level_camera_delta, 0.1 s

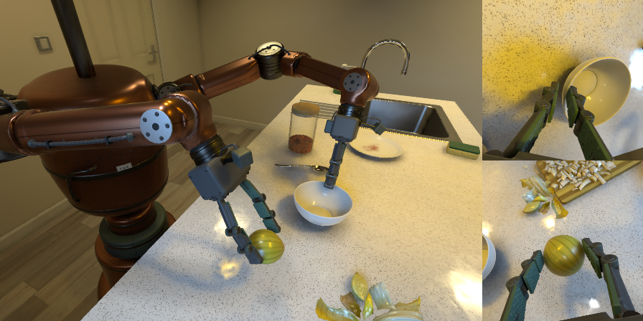R 41 375 330, 50 82 -28, -49 0 -87, 69. L 256 423 582, -18 93 -31, -48 -36 -80, 17. Camera 496, 0 52 85, 100 0 0

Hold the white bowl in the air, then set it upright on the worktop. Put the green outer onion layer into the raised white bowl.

R500500499500500500498 L500502499500500500517
